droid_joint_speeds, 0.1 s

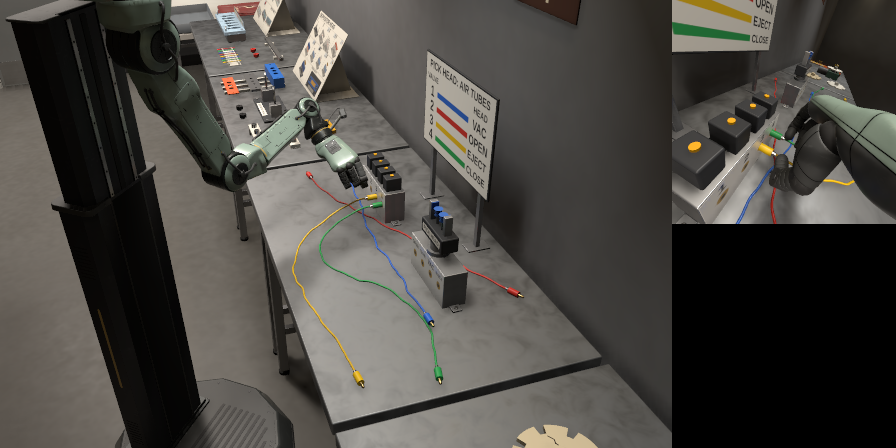R joints -78 20 81 -51 -106 115, 364 470 969, 35 15 -93, 70 -69 15, 16, tips 22 31 129, 23 81 130, 8 52 88, -13 49 78. Torso joints 779. Base. Camera 956 -1050 1862, -34 77 -53, 92 38 -4

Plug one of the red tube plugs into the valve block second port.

[-0.12, -0.25, 0.47, 0.14, 0.30, -0.61, 0.87, 0.000, 0.000, 0.000, 0.000, 0.000, 0.000, 0.000, 0.000, 0.000, 0.000, 0.000, 0.000, 0.000, 0.000, 0.000, 0.00]
